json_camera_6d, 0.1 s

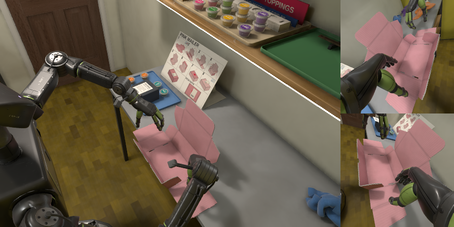R 76 236 1004, -17 68 71, 17 -69 70, 54, tips 15 12 125, 21 81 125, 4 81 125, -13 81 121, -27 81 109. L -97 59 1179, 6 82 57, -97 -8 23, 93, tips 15 7 124, 21 -101 126, 4 -100 125, -13 -101 121, -28 -99 105. Base. Camera 1775, 0 -73 -68
{"right": {"position": [0.076, 0.236, 1.004], "rotation": [-0.971, -0.240, -0.001, 0.170, -0.692, 0.702], "gripper": 0.054, "thumb": [0.015, 0.012, 0.125], "index": [0.021, 0.081, 0.125], "middle": [0.004, 0.081, 0.125], "ring": [-0.013, 0.081, 0.121], "little": [-0.027, 0.081, 0.109]}, "left": {"position": [-0.097, 0.059, 1.179], "rotation": [-0.233, 0.563, -0.793, -0.971, -0.083, 0.226], "gripper": 0.093, "thumb": [0.015, 0.007, 0.124], "index": [0.021, -0.101, 0.126], "middle": [0.004, -0.100, 0.125], "ring": [-0.013, -0.101, 0.121], "little": [-0.028, -0.099, 0.105]}, "base": [0.000, 0.000, 0.000]}

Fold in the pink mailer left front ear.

{"right": {"position": [0.060, 0.212, 1.036], "rotation": [-0.994, 0.001, -0.110, -0.077, -0.715, 0.695], "gripper": 0.047, "thumb": [0.015, 0.016, 0.125], "index": [0.021, 0.077, 0.125], "middle": [0.004, 0.077, 0.125], "ring": [-0.013, 0.077, 0.121], "little": [-0.027, 0.079, 0.109]}, "left": {"position": [-0.106, 0.061, 1.180], "rotation": [-0.123, 0.570, -0.812, -0.989, 0.000, 0.150], "gripper": 0.092, "thumb": [0.015, 0.007, 0.124], "index": [0.021, -0.101, 0.126], "middle": [0.004, -0.101, 0.125], "ring": [-0.013, -0.102, 0.122], "little": [-0.028, -0.098, 0.105]}, "base": [0.000, 0.000, 0.000]}
